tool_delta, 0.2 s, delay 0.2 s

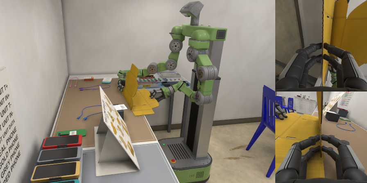R -102 622 1694, 13 23 -97, -96 -23 -18, 0, tips 18 -7 143, 18 6 143, -18 6 143, -18 -7 144. L 134 647 1566, -91 37 -18, -37 -93 -7, 0, tips 19 11 144, 18 -1 144, -18 -1 143, -18 12 145. Base. Camera 1464, 1 35 93, 100 -3 0

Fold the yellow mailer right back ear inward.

R502500501486495529500t500515492i500479489m500476485r500533475 L500500500500500501500t500480489i500530478m500526482r500471483 B500500500
